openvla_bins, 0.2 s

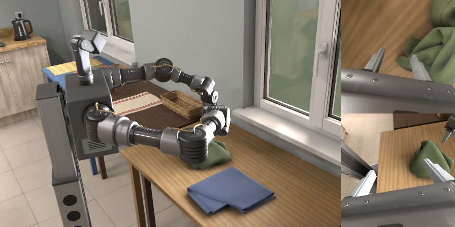R 112 98 1679, -43 25 87, 79 -36 49, 110. L 222 95 2072, 7 90 43, -47 41 -78, 60. Base. Camera 1836, -8 -90 -43

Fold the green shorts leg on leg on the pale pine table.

136 133 126 133 129 142 255 131 134 130 129 131 128 139 128 128 128
